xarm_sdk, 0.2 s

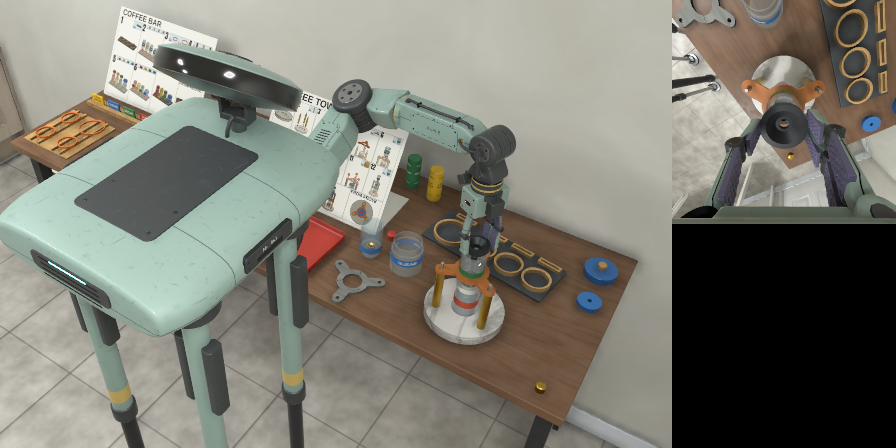R 488 -364 236, -3 -5 -100, 87 -50 0, 56. Base. Camera -608 -697 1253, 63 40 -66, 55 -83 2
arm.set_servo_cartesian([488.4, -363.5, 236.3, 179.9, 3.5, 59.9])
arm.set_gripper_position(394)
base.move(0.0, 0.0, 0.0)

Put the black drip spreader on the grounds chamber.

arm.set_servo_cartesian([488.2, -362.1, 233.3, 179.9, 6.5, 60.4])
arm.set_gripper_position(348)
